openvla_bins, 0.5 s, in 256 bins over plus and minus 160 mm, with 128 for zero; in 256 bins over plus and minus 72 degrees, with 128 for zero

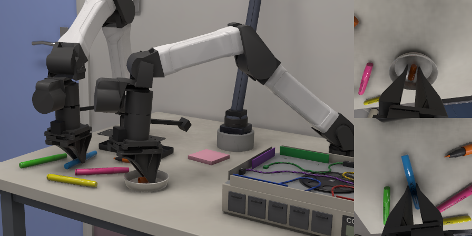R -238 99 1440, 0 97 24, 90 11 -42, 14. L -60 130 1297, -10 98 18, 49 21 -85, 22. Camera 452, 1 -97 -24

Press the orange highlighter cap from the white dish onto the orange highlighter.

134 128 125 126 128 125 113 128 129 128 128 128 128 11
